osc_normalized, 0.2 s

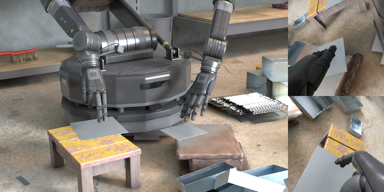R 315 -255 177, -14 4 -99, 96 -24 -14, 96, tips 15 -10 124, 24 103 125, 6 105 125, -10 40 66, -22 39 60. L 366 102 121, -6 13 -99, -41 90 14, 29, tips 55 -104 75, 26 -142 100, 4 -153 102, -18 -145 97, -39 -121 88. Camera 1593 -786 657, -84 46 -30, 49 87 -2

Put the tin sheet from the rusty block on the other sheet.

[0.001, 0.011, 0.076, -0.034, 0.014, 0.083, -0.57, 0.000, 0.049, 0.000, -0.001, -0.035, -0.005, 0.000, -0.048, 0.000, 0.000, 0.000, 0.000, 0.000, 0.000, 0.000, -0.044, 0.091, 0.074, 0.000, 0.000, 0.000, 0.40, 0.000, 0.000, 0.000, 0.000, 0.000, 0.000, 0.000, 0.000, 0.000, 0.000, 0.000, 0.000, 0.000, 0.000, 0.000]
